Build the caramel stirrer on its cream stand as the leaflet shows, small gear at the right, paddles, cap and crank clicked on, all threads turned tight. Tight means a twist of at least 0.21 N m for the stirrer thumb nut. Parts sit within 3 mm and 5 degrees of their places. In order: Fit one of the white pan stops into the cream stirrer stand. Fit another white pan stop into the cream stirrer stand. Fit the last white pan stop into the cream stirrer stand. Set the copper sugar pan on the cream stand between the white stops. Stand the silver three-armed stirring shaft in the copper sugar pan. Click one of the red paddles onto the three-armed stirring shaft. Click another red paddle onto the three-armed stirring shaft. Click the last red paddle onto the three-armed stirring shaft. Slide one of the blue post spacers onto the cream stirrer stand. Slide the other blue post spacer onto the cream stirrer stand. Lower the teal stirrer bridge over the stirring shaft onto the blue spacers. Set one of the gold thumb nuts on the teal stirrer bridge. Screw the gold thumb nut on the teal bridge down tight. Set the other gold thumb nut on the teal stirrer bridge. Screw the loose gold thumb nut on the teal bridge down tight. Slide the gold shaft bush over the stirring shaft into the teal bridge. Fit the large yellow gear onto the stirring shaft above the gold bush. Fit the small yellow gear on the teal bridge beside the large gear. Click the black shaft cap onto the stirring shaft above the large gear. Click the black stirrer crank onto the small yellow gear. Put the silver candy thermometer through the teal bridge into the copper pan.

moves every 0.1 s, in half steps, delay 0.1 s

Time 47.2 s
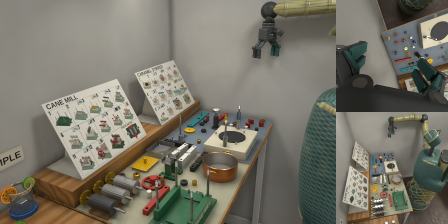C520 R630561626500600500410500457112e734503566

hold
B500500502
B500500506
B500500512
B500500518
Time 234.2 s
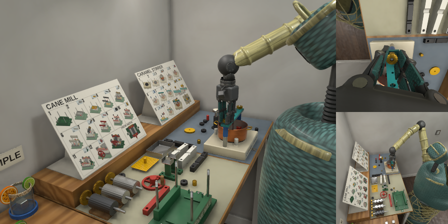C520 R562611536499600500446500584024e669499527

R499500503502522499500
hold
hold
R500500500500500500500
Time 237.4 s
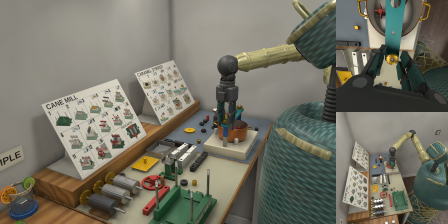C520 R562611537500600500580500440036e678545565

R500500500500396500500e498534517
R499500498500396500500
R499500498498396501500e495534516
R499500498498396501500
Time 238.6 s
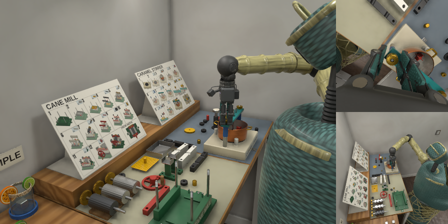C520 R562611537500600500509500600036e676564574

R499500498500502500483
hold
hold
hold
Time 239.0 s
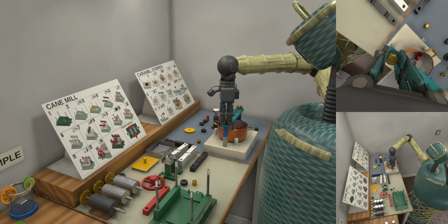C520 R562611537500600500509500600024e676564574

R499500498500510500500
R499498498500548500500
R499498498500584500500e504478491
R499498498502600499500
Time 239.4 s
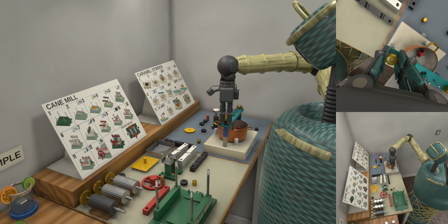C520 R562611537500600500542500591024e677561573

R499498498501604497500e503470489
R499498498501606497500
R499498498502606499500e504470486
R499498498502604499500
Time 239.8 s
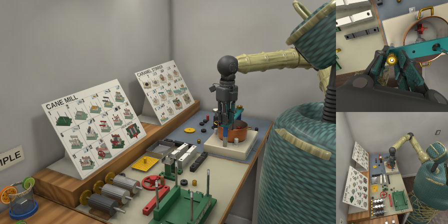C520 R562611537500600500594500534024e678555570

R499498498502604499500e501470486
R499498498502604499500
R499498498501604497500e500466484
R497498499501604497500
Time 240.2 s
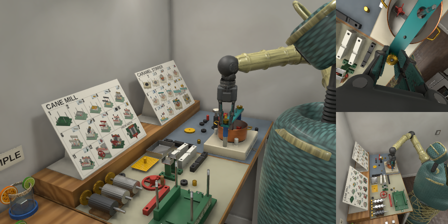C520 R562611537500600500591500458024e678548566

R497498499502604499500e498466483
R497498499502604499500
R497498499500604500500e500464479
R497498499500606500500
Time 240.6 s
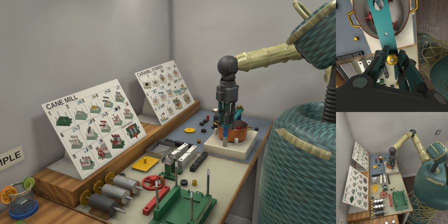C520 R562612537500600500534500406024e679540562

R497498499502608499500e499462478
R497498499502610499500
R498498501500610500500e498458471
R498498501502610499500e495456471
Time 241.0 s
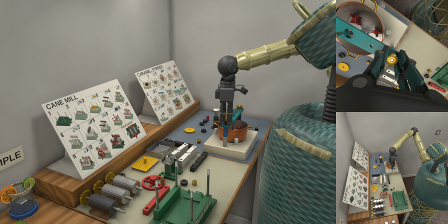C520 R562612537500600500454500411024e678531556

R498498501502610499500
R498498501502610499500e493452463
R498496501502610499500
R498496501502608499500e489448458
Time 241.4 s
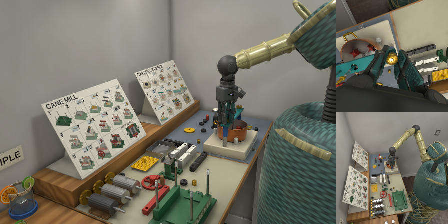C520 R562612537500600499404500474024e677521549

R498496501502610499500
R499496503502610499500e483442448
R499496503502610499500
R499496503502610499500e476440438
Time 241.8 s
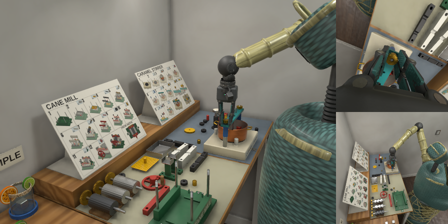C520 R562612536499600499415500553024e673509538

R499496503502610499500
R499496503502588499500e473450442
R499494503501544497500
R499494503502512499500
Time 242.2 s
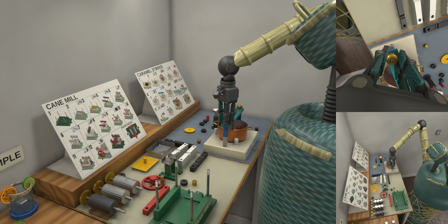C520 R562612536500600499461500592024e669500527

hold
hold
R500500500500500500500
hold
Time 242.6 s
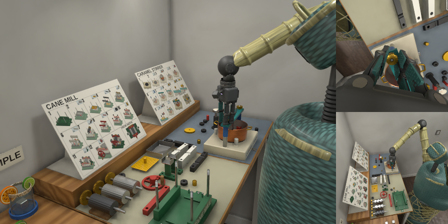C520 R562612536500600500462500593024e668499527

hold
hold
R500500500500498500513
hold
hold
